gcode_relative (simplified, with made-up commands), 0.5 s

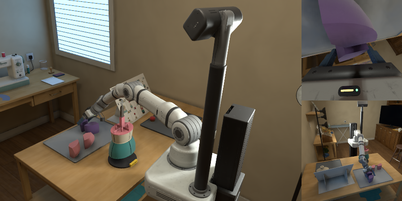R 882 -170 67, 62 24 -75, -8 97 24, 88. Base. Camera -305 964 977, 46 -78 -42, -86 -52 4

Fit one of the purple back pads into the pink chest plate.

G91 G1 X-0.7 Y0.2 Z33.1 A0.0 B0.1 C0.5 S81.0
